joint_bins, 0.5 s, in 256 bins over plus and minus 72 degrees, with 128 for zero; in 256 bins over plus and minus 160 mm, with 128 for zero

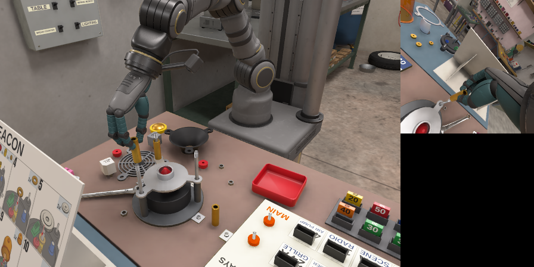R joints 22 24 41 77 -29 50 23, 595 71 194, 0 0 -100, 100 0 0, 7, tips 14 28 104, 20 49 105, 5 47 106. Torso joints 487. Base. Camera 852 441 470, -65 -55 -52, -64 77 -2

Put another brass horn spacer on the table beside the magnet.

103 141 119 122 112 126 150 0 128 128 128 128 128 128 128 128 128 128 128 128 128
